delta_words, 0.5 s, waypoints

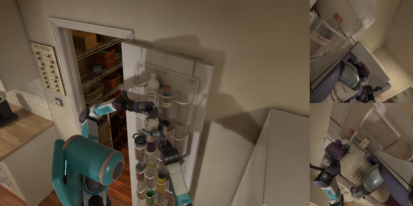R -12 717 855, -82 0 57, 57 0 82, 62, tips 15 2 122, 21 89 123, 4 69 123, -12 73 120, -28 91 104. L 10 622 838, 49 0 -87, -87 0 -49, 22, tips 15 -24 122, 23 -61 123, 6 -61 122, -8 -29 64, -17 -31 57. Camera 2395, 1 55 83, 100 -2 0

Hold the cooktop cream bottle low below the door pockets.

R right 0 close 39t501533496i499482501m500490497r500500500l500499500 L right 0 tipaway 0 close 15t502478493i499508498m499510496r500500498l501500501
